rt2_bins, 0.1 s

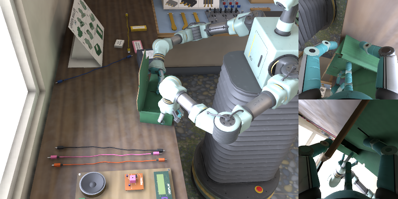R 558 -56 853, 21 85 -49, -98 19 -9, 80, tips 0 -48 146, 41 24 147, -41 24 147. L 505 140 850, -6 -24 -97, 68 70 -22, 65, tips 0 38 146, 32 -19 146, -41 -22 147. Base. Camera 692 1113 1892, -7 -72 -69, -100 7 3

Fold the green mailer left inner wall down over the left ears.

0 128 128 128 128 128 128 69 128 128 128 128 128 128 128 128 128 130 127 128 127 129 126 143 128 128 128 128 128 128 129 128 128 128 128 128
